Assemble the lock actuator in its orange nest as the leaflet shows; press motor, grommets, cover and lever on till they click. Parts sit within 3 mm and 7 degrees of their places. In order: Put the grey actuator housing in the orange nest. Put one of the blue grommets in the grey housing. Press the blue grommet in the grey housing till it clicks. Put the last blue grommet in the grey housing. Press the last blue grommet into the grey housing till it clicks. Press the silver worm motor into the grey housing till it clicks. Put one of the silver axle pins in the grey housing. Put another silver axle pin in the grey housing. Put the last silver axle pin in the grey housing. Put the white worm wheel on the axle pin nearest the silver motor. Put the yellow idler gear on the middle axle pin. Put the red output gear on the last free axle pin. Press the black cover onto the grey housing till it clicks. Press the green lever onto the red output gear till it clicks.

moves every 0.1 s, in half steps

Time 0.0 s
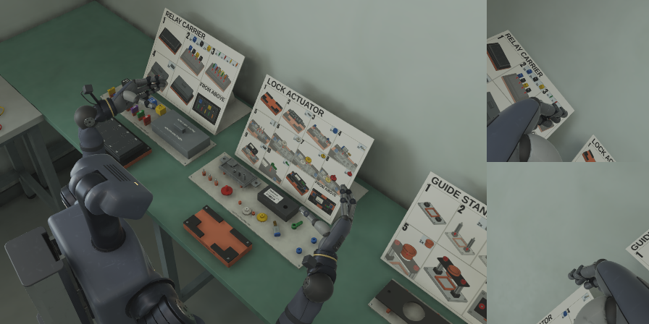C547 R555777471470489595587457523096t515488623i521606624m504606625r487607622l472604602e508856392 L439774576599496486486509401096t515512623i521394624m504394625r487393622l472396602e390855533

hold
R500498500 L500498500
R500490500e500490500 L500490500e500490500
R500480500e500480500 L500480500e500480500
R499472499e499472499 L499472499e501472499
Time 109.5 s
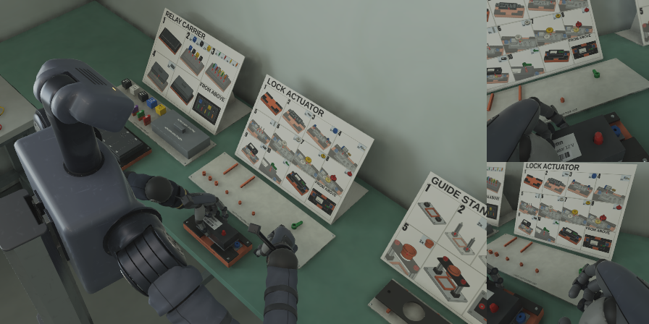C547 R518814464454581536562500579015t517526606i517568608m506543574r490540566l478539559e516767348 L484830491532589467428501431034t516487624i516419625m507455562r490458556l478458551e374796516

L500500500t499500500i500500501
L500500500t500502500i500499500
Lt500502500i500498500
Lt500503500i500497500
L500498497t500506500i500494500m500501503r500501502l500501501
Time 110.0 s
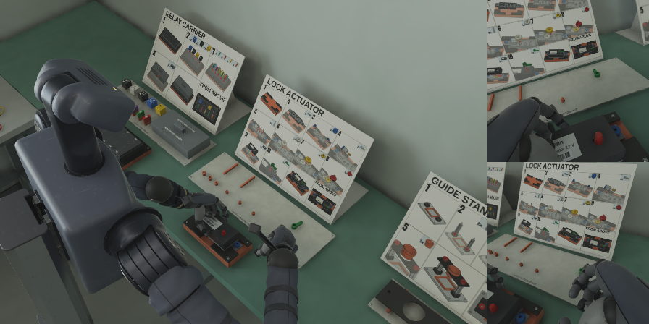C547 R518814464454581536562500579015t517526606i517568608m506543574r490540566l478539559e516767348 L484830491532589467428500431038t516489624i516417625m507455562r490458556l478458551e374796516

Lm500501507r500503503l500500503
L500498500m500501508r500501506l500501503
Lt499501500m500500506r500501504l501502506
L500496500m500500505r500500503
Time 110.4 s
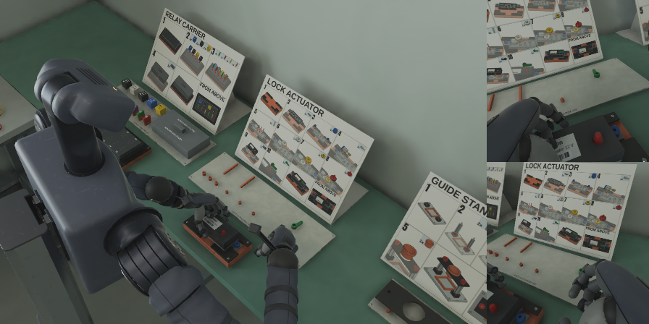C547 R518814464454581536562500579015t517526606i517568608m506543574r490540566l478539559e516767348 L484830491532589467428501431046t516495624i516411625m507457570r490460561l478459554e374796516

L500484500i499500500r500500502
L500472500r500500502l500500502e509498511
L500468500r500500502
L500472500r500500502
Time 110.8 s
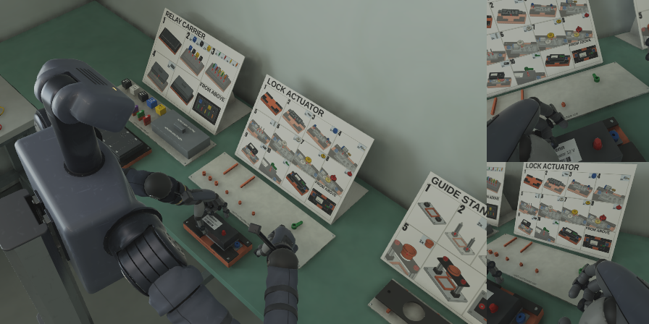C547 R518814464454581536562500579015t517526606i517568608m506543574r490540566l478539559e516767348 L484825491532589467428501431046t515495624i515411625m507457574r490460564l478461559e375796517

L501484501r500500502
L500494500
hold
hold
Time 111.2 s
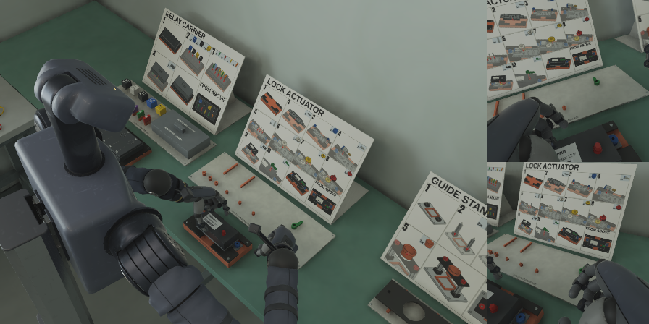C547 R518814464454581536562500579015t517526606i517568608m506543574r490540566l478539559e516767348 L484822491532589467428501431046t515495624i515411625m507456574r490460566l478461559e376796518

R508500486500496500500 L511488502499490501500t500495500i500504500
R516500468500492500500 L528478502499480501500t500487500i500512500
R527500448500486500500 L555482502500472500500i500512500
R536502432500480500500 L575494505501468499500t500489500i500512500
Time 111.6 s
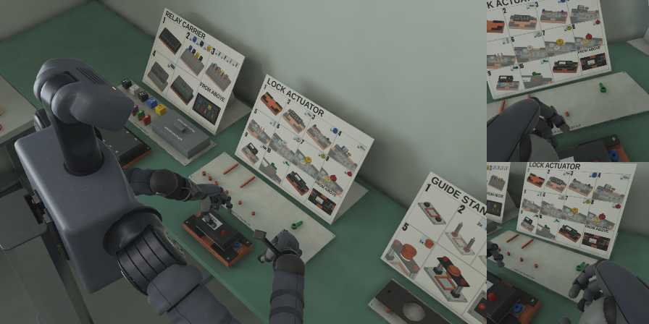C547 R521814458452581533557500582015t517526606i517568608m506543574r490540566l478539559e517760344 L490819492536589471437500422030t515485624i515422625m507456574r490460566l478461559e384800511

R540500431500480500500 L585500506500464500500t500491500i500505500e594528440
R535498439501482501500 L585502506500462500500t500493500i500505500e603514460
R524498454501486501500 L585500506501464499500t500498500i500505500e605504473
R515500470500492500500 L585500509501464499500t500501500i500502500e602498464
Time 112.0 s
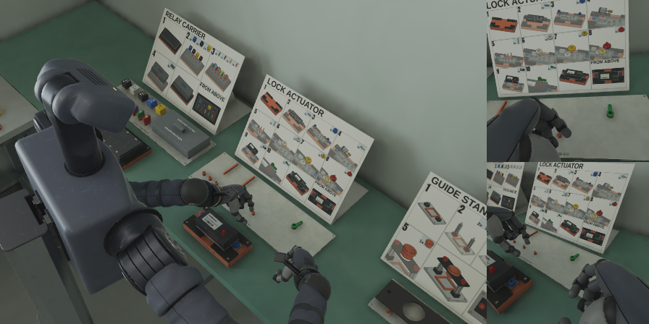C547 R528814444448581527546500589015t517526606i517568608m506543574r490540566l478539559e517753338 L509820493543589482461500408018t515476624i515429625m507457574r490460566l478461559e405804501

R508500486500496500500 L587500507499462499500t501495499i501506499m500500499r500500499e599490453
R503500494 L585502506499462499500t500498500i500501500m500500501r500499500e601480466
L585506503500464500500t501495499i501506499m499500500r500500499e607468494
L582512506500464500500t500502500i500499500m500500501r500500501e606456509
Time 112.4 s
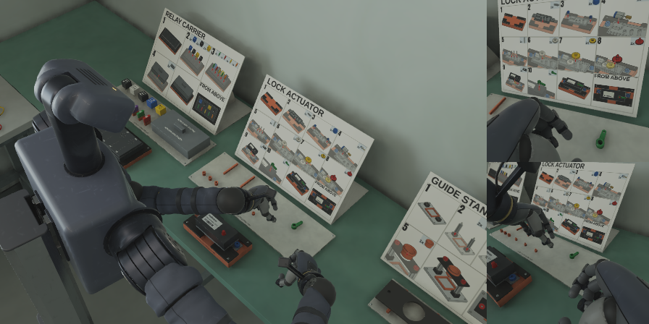C547 R529814442447581527544499590015t517526606i517568608m506543574r490540566l478539559e516752338 L528820495546588494488500401014t515474624i515433625m506457574r490460566l478461559e428800495

L567534508500464500500e591456506
L545554504500468500500e569462496
L521552501501478499500t500501501e540476502
L504540501e519486509
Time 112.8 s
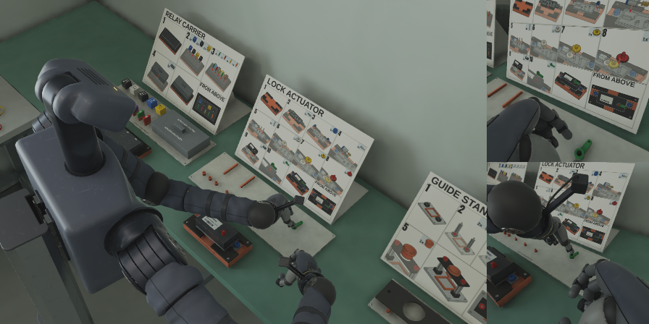C547 R530814442447581526544500590015t517526606i517568608m506543574r490540566l478539559e516752338 L539829496547588505510500400016t515475624i516432625m507457574r490460566l478461559e444792495

L499522501500498500500e506496508
Le500498503
L497502500
hold
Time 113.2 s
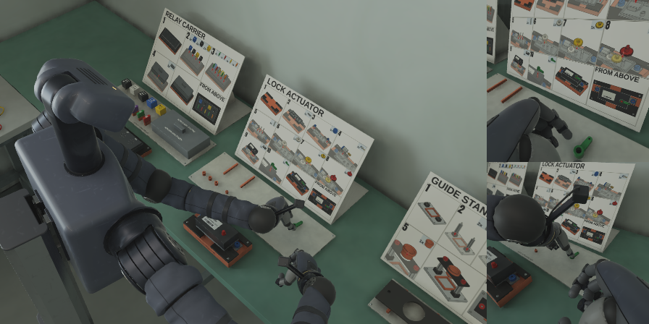C547 R529814442447581526544500590015t517526606i517568608m506543574r490540566l478539559e516752338 L539832496547588506512501401016t515476625i516432625m507457574r490460566l478461559e444791496

hold
L500498500
hold
L500498500
L500498500
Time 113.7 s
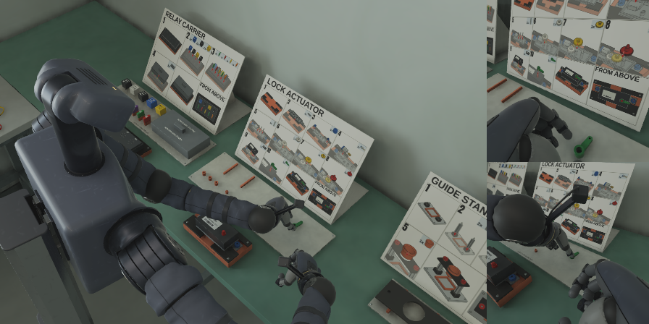C547 R529814442447581526544500590015t517526606i517568608m506543574r490540566l478539559e516752338 L539833496547588506512500401016t515476625i516432625m507457574r490460566l478461559e444791496

hold
hold
hold
L506508505
L509518511e512492511
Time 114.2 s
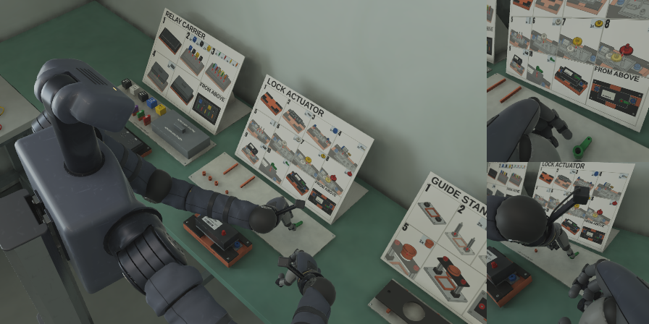C547 R529814442447581526544500590015t517526606i517568608m506543574r490540566l478539559e516752338 L540834497547588506512500401016t515476625i516432625m507457574r490460566l478461559e445791496

L510524510e515488517
L507526510e513488515
L503524506499500501500e510490512
L500516503e506492508
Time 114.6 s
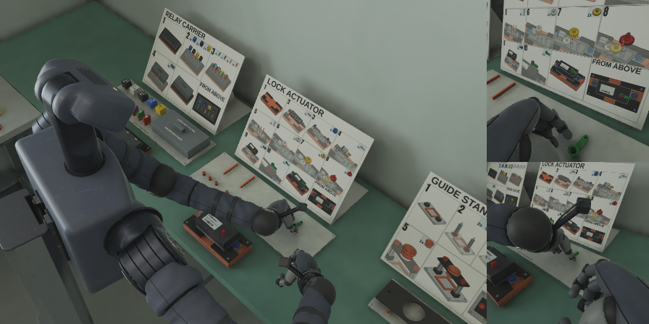C547 R529814442447581526544500590015t517526606i517568608m506543574r490540566l478539559e516752338 L541839498546588506512500401016t515476625i516432625m507457574r490460566l478461559e447788499

L497508500e503496503
L500502500e501500501
Le501502501
hold
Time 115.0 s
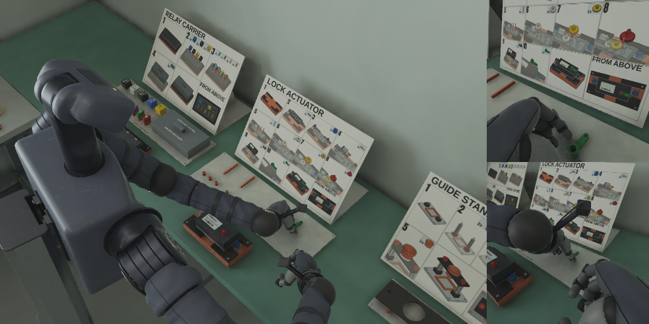C547 R529814442447581526544500590015t517526606i517568608m506543574r490540566l478539559e516752338 L541840498546588506512500401016t515476625i516432625m507457574r490460566l478461559e448788500

Lt500495500i500502501
Lt500494500i500503501
Lt500494500i500505500e503494506
Lt500495500i500507500
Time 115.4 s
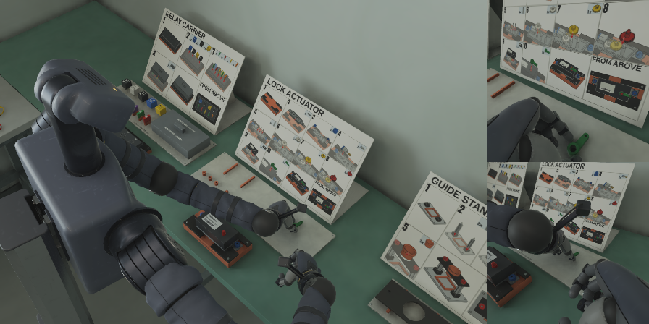C547 R529814442447581526544500590015t517526606i517568608m506543574r490540566l478539559e516752338 L541840498546588506512500401008t515469625i516436626m507457574r490460566l478461559e448788500

Lt500495500i500507500
Lt500495500i501506500
Lt500497499i501504499r500500499
Lt500492497i501509497m500500498r500500498l500500499
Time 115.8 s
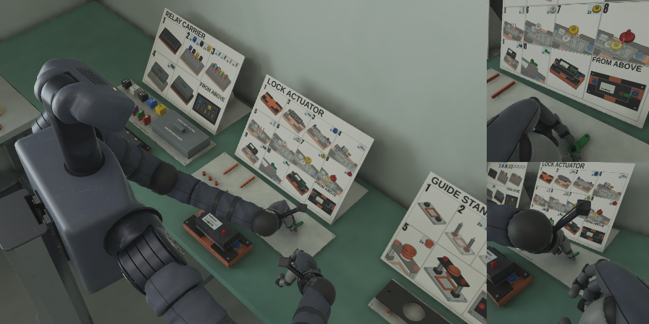C547 R529814442447581526544500590015t517526606i517568608m506543574r490540566l478539559e516752338 L541840498546588506512500401005t515468625i516439626m507457574r490460566l478461559e448787501

Lt501486495i502514495m500500497r500500497l501500497
Lt501485495i502515495m500500497r500500497
L499498499t502485495m500500497r500500497l501499497
L497482500m500500497r500500497e505494515
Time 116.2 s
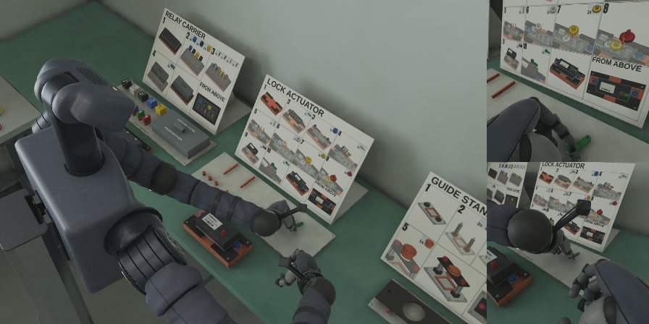C547 R529814442447581526544500590015t517526606i517568608m506543574r490540566l478539559e516752338 L541839498546588506512500401002t515466624i516441626m507456570r490460562l479460556e448787501

L494464500500502500500i503515495m500500497r500500497l500500498e504486537
L472456495500522500500m500500497r500500497l500500498e477494571
L446454490500546500500t501490497i502509497m500500497l500500498e441506595
L427462487500560500500i501509496m500500497r500499497l500499498e420506603
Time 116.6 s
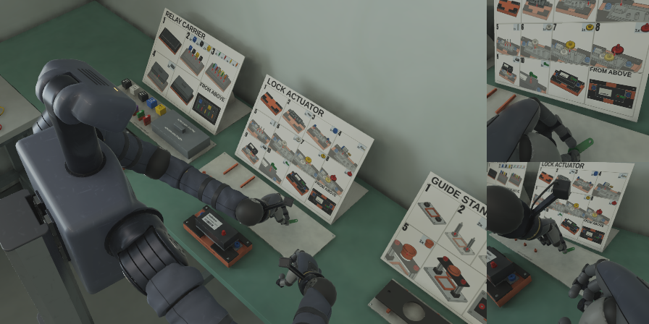C547 R530814442447581527544500590015t517526606i517568608m506543574r490540566l478539559e516752338 L533830496547588495489500401000t515461623i518448624m507456566r490460559l479460553e443787515

L420470483500566500500t501489496i501509496m500500497l500499498e408502595
L420474480500568500500t501491497i501507497m500500497
L423476480500568500500m500499498r499499499l500499499
L439480484500556500500t500501502i499498502m499500510r500501509l500502508
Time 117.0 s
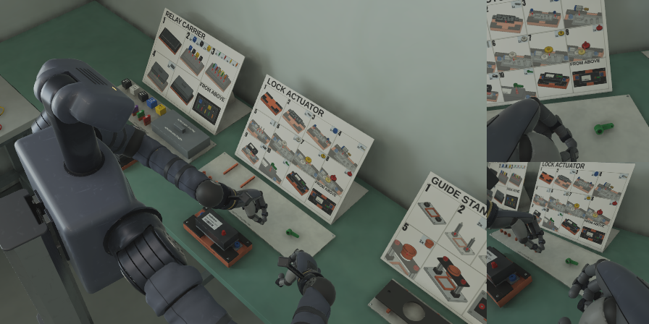C547 R529814442447581526544500590015t517526606i517568608m506543574r490540566l478539559e516752338 L516824492539589475444501417000t515459622i518448624m507456564r490459557l478459552e424785534

L469490493t500501502r500501509
L493496499497508500500t500499501i499500501
Li500502500
Lt501495498i501505498l501500500
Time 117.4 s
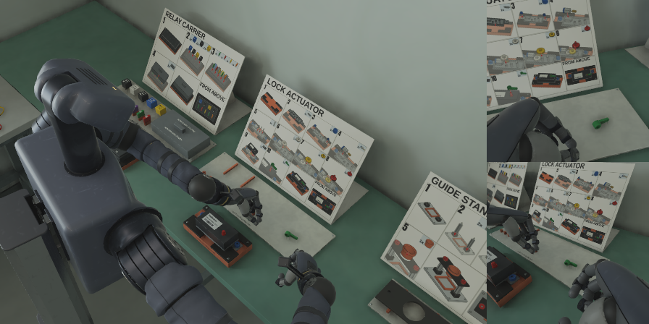C547 R529814442447581526544500590015t517526606i517568608m506543574r490540566l478539559e516752338 L514823491537588471438500422000t515460624i517447625m506456574r490460566l478461560e419783539

Lt502489496i502511496m500500497r500500497l501500497
Lt502486495i502513495r500500498l501500498
L506504500t501491496i501509496r500500498
L517508499500502500500t501504499i500496499m500500501r500500501l500500501
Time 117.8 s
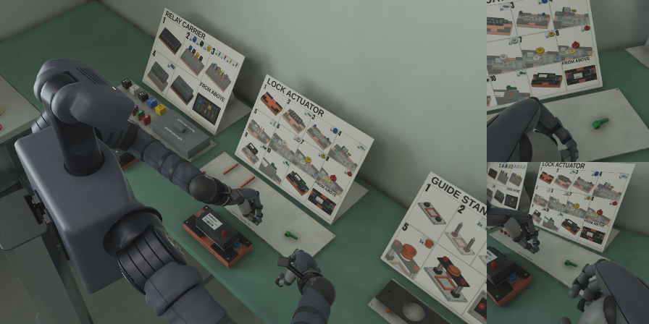C547 R529814442447581526544500590015t517526606i517568608m506543574r490540566l478539559e516752338 L515824491537588470438500422000t514459623i517448625m506456571r490460564l479461557e420783538

L528512499t501515501i499484501m500500502r500500502l500500502
L535516500500502500500t500517501i498482501m500500502
L542520499500504500500m500500502
L548524501501504501500
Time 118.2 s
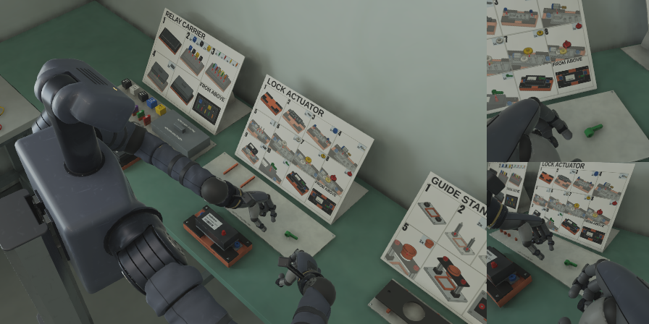C547 R529814442447581526544500590015t517526606i517568608m506543574r490540566l478539559e516752338 L523828491536588470436500423016t515475624i515431625m506456574r490460566l479461559e424783536

L550524500
L547520500500502500500e536494485
L541518500500504500500
L535516500t500499500
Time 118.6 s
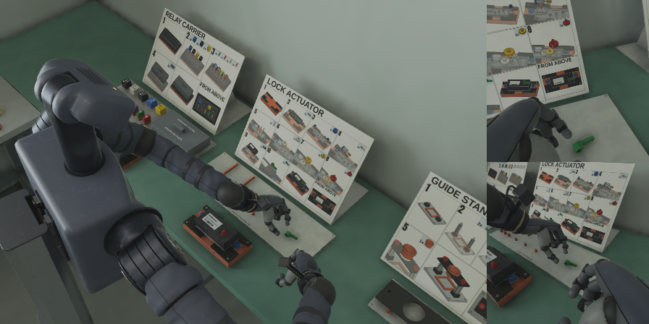C547 R529814442447581526544500590015t517526606i517568608m506543574r490540566l478539559e516752338 L533833491534589469434499425018t515476624i515430625m506456574r490460566l479461559e432782532

L528514499501502499500
L521510501
L513506501
L504502501500500500500
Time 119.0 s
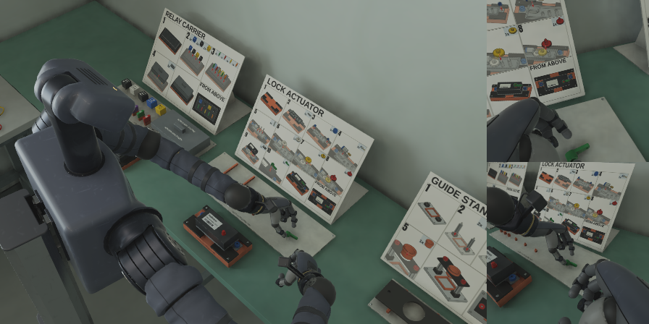C547 R529814442447581526544500590015t517526606i517568608m506543574r490540566l478539559e516752338 L537835491535589469433500425017t515475624i515430625m506456574r490460566l479461559e435782530

hold
hold
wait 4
L501510501
L503518503
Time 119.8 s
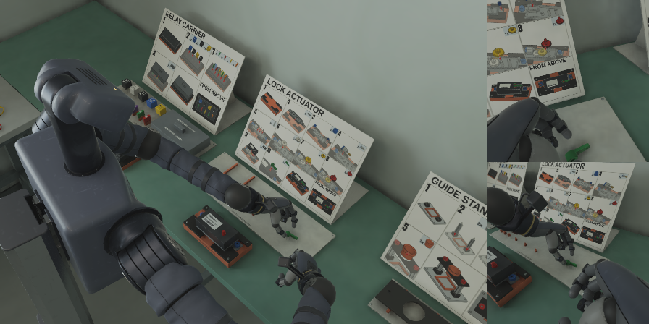C547 R529814442447581526544500590015t517526606i517568608m506543574r490540566l478539559e516752338 L537835491535589469433500425017t515475624i515430625m506456574r490460566l479461559e435783529

L503518503
L503516506
L504510507
L504502507
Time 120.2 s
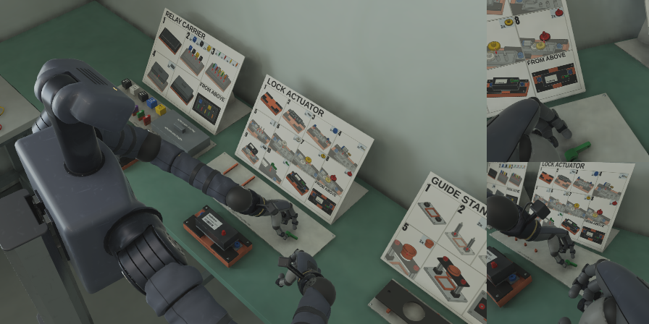C547 R529814442447581526544500590015t517526606i517568608m506543574r490540566l478539559e516752338 L538839492534589469433500425017t515475624i515430625m506456574r490460566l479461559e435783528

L505498510
L506496511
L506494511
L506492511
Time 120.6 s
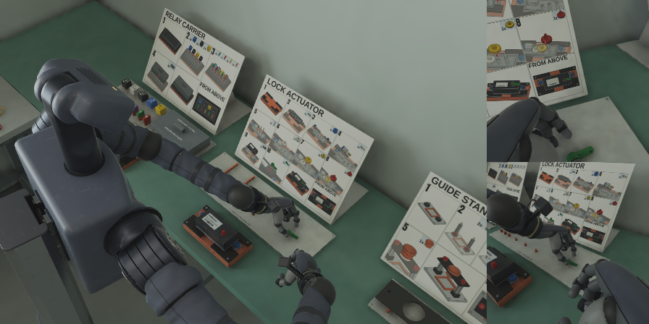C547 R529814442447581526544500590015t517526606i517568608m506543574r490540566l478539559e516752338 L539838494535589469433500425017t515475624i515430625m506456574r490460566l479461559e436782529

L506492511
L506492508
L501490501
L497490494
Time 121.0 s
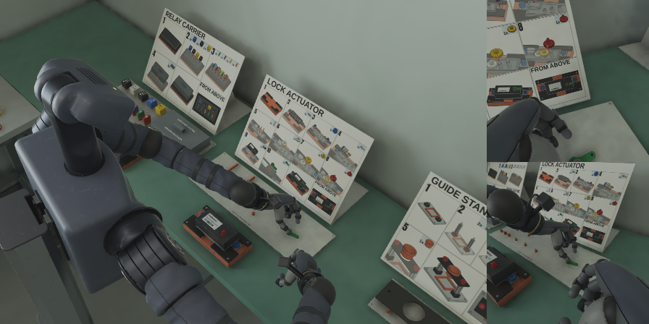C547 R529814442447581526544500590015t517526606i517568608m506543574r490540566l478539559e516752338 L540836496535589469433500425017t515475624i515430625m506456574r490460566l479461559e436782530

L493488490e502494507
L491490489
L494494492
hold
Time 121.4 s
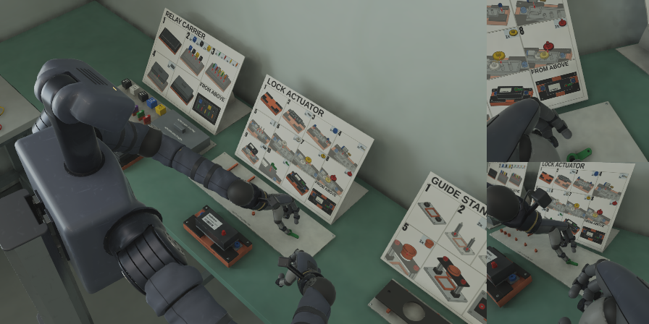C547 R529814442447581526544500590015t517526606i517568608m506543574r490540566l478539559e516752338 L539834494535589469433500425017t515475624i515430625m506456574r490460566l479461559e436781531

hold
hold
L494512500499498501500
L489526500499496501500
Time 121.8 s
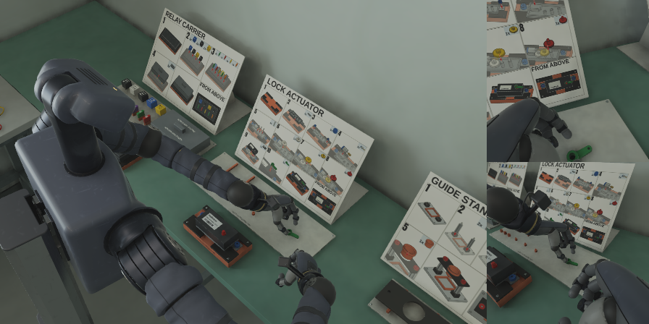C547 R529814442447581526544500590015t517526606i517568608m506543574r490540566l478539559e516752338 L538835494534589469434500425017t515475624i515430625m506456574r490460566l479461559e436781530

L490528499500496500500
L496522499
L499512499500498500500
hold
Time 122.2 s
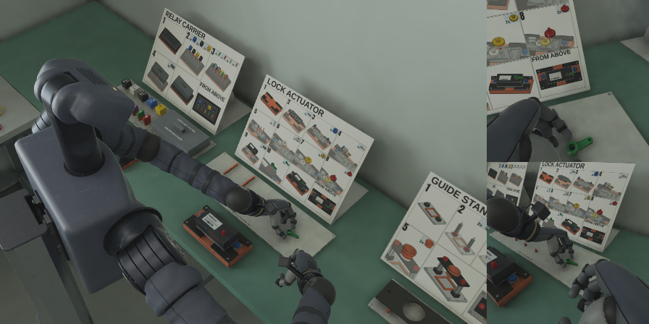C547 R529814442447581526544500590015t517526606i517568608m506543574r490540566l478539559e516752338 L537840493535589470436499424017t515475624i515430625m506456574r490460566l479461559e435784528

hold
Li500501500
Lt501495499i501505499m500500498r500500499l500500499
L501502501t501494499i501506499m500500497r500500497l500500497
L501498501t500494499i500506499m500500497
L499482501t500495499i500506499m500500497r500500497l501500497
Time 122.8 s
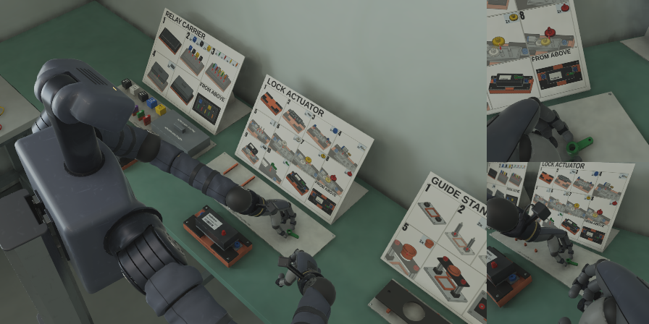C547 R529814442447581526544500590015t517526606i517568608m506543574r490540566l478539559e516752338 L537840493535589470436499423009t516470623i516436624m506456571r490460563l479461557e435784528

L499472501t500494499i500507499m500500497r500500497l501499498
Lt499505501i499496501m500501500r500500499l501500500
Lt499501502i499499502m500500505r500500505l500500504
Li500500501
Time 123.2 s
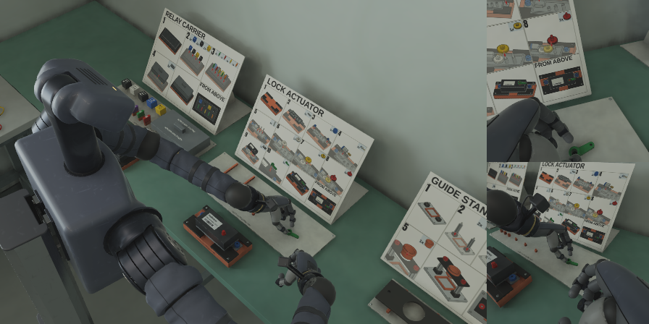C547 R529814442447581526544500590015t517526606i517568608m506543574r490540566l478539559e516752338 L537836494535589470436500423007t515469623i515438625m506457570r491460562l479461556e435783529

L500500500t500496500i500504500
Lt500494500i501506500l500500501
hold
Lt500496500i501505500
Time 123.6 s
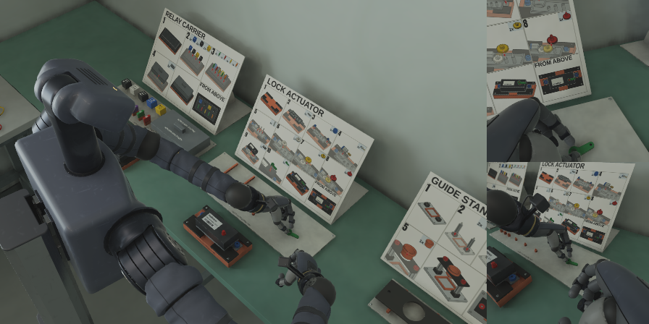C547 R529814442447581526544500590015t517526606i517568608m506543574r490540566l478539559e516752338 L537836494535589470436500423001t515465624i516442626m506456574r490460566l479461559e435783529

Lt500496500i500506500
Lt500502500i500501500
Lt500512500i499487499
Lt500513500i499483500
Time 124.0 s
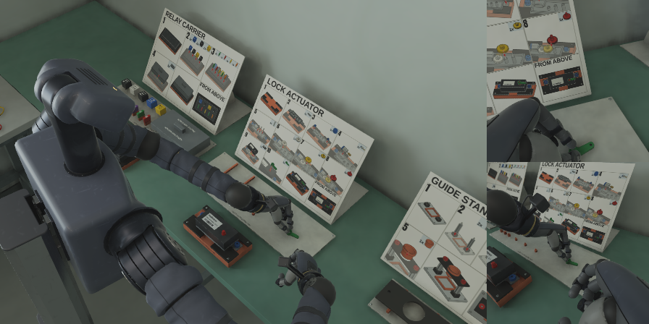C547 R529814442447581526544500590015t517526606i517568608m506543574r490540566l478539559e516752338 L537836494535589470436500423001t515466624i516444627m506456574r490460566l479461560e435783529

Li499488499
hold
hold
hold
hold
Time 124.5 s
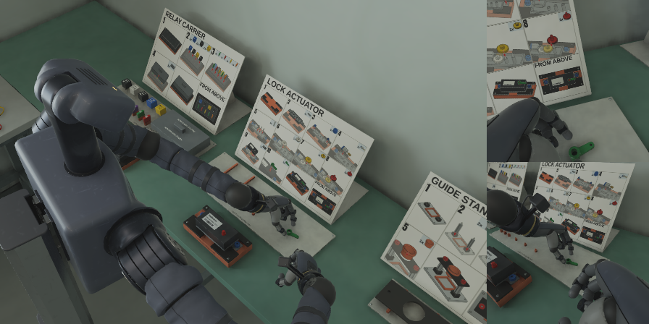C547 R529814442447581526544500590015t517526606i517568608m506543574r490540566l478539559e516752338 L537836494535589470436500423016t515475624i515432626m506456574r490460566l479461560e435783529

hold
L500506500
L500514500
L500516497
L501514499
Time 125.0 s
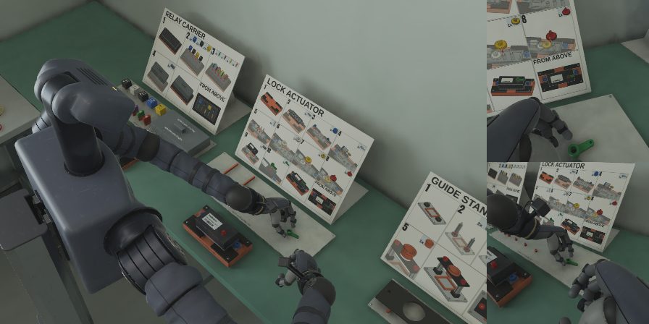C547 R529814442447581526544500590015t517526606i517568608m506543574r490540566l478539559e516752338 L537839494535589470436499423016t515475624i515432626m506456574r490460566l479461560e435784528

L500508500
hold
hold
Lt500495500i500506500
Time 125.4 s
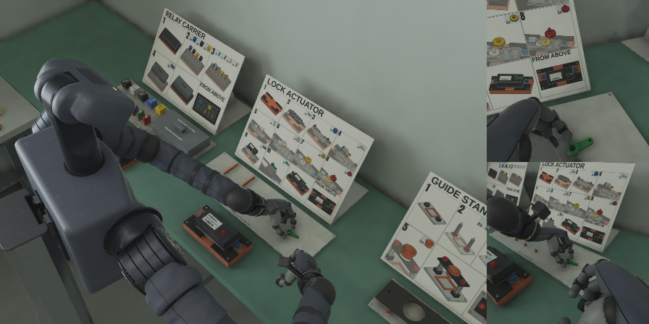C547 R529814442447581526544500590015t517526606i517568608m506543574r490540566l478539559e516752338 L537840493535589470436499423016t515475624i515432626m506456574r490460566l479461560e435784528

hold
L501500501t500495500i500507500
Lt500495500i501507500
Li501507500
